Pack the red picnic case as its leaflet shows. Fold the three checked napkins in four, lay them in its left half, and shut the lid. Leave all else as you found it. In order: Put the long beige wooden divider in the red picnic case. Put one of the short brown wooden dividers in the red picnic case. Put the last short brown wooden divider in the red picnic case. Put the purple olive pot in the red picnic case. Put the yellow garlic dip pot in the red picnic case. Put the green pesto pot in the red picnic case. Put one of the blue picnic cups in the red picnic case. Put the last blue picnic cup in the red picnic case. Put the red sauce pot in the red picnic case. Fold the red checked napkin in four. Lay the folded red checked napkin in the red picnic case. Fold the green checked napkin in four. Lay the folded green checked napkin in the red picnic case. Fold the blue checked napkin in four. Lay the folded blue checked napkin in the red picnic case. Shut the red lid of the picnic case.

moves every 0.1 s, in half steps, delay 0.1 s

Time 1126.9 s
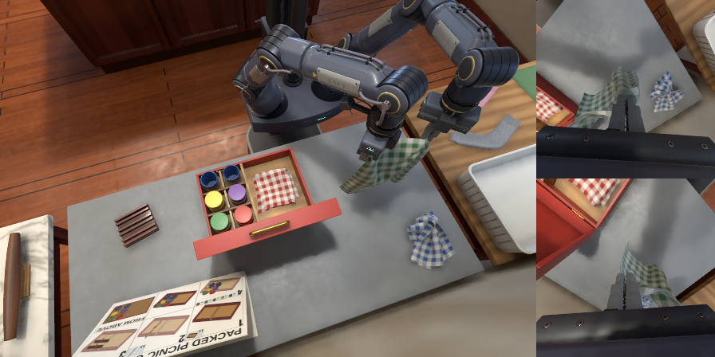C567 R561655330502600494547505588002e508620387 L603654343502600494588495453001e602617423

hold
hold
hold
hold
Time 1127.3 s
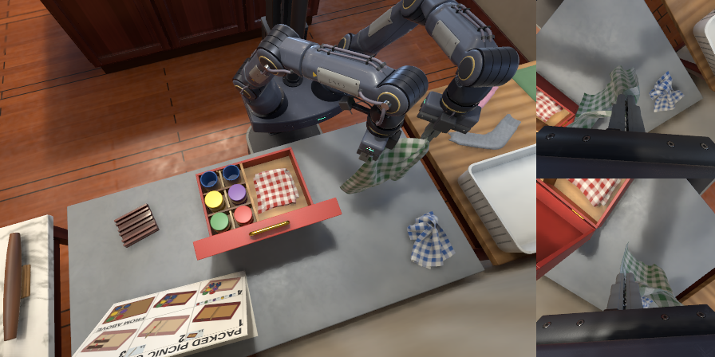C567 R561655330502600494547505588002e508620387 L603654343502600494588495453001e602617423

hold
hold
hold
hold
hold
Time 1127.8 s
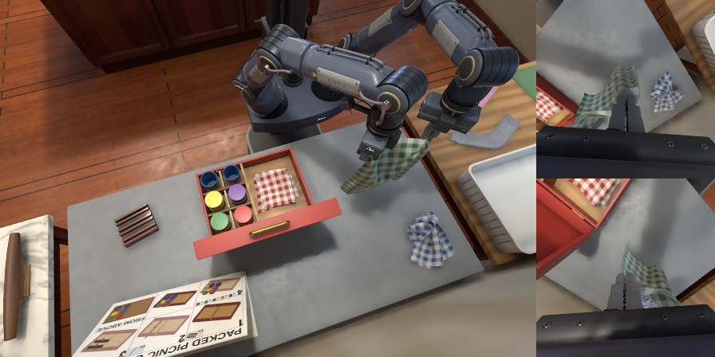C567 R561655330502600494547505588002e508620387 L603654343502600494588495453001e602617423

hold
hold
hold
hold
